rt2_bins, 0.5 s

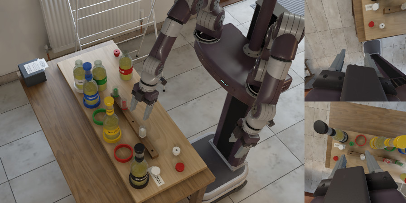R 536 14 320, 32 11 -94, 34 -94 0, 60. L 305 346 336, 19 -8 -98, -35 -94 1, 60. Base. Camera 986 795 1478, -35 -53 -77, -86 51 4

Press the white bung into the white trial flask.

0 83 159 64 126 133 83 92 128 128 128 128 128 128 92 128 128 128
